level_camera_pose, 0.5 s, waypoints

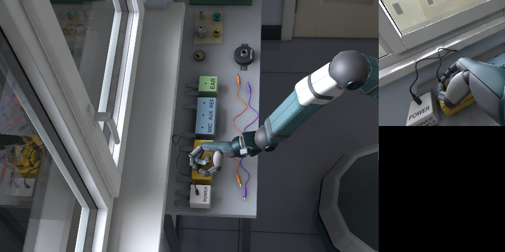R -105 1712 802, -60 45 -66, -75 -2 66, 0, tips 18 36 105, 19 56 108, 7 45 63. Camera 1766, -6 87 49, 100 7 0
R474928450440545434425498566000t500500500i500500500m500500500

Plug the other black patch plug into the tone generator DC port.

R474929451443550435424500566000t501513493i503487491
